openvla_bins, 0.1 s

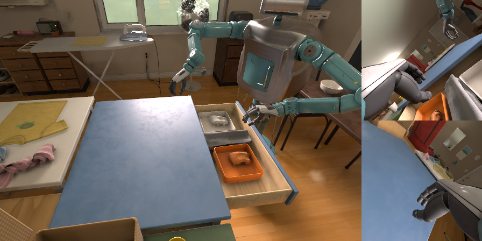R -17 -158 1103, -10 81 58, -88 21 -43, 23, tips 15 28 124, 21 66 126, 4 66 126. L 340 6 965, -65 67 35, 72 42 55, 34, tips 15 -23 124, 21 -71 125, 4 -71 125. Base. Camera 785, 1 -78 -63

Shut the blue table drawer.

128 128 128 128 128 128 60 128 128 128 128 128 128 128 128 128 133 128 128 127 127 129 90 128 128 128 128 128 128 128 128 128 128 128 128
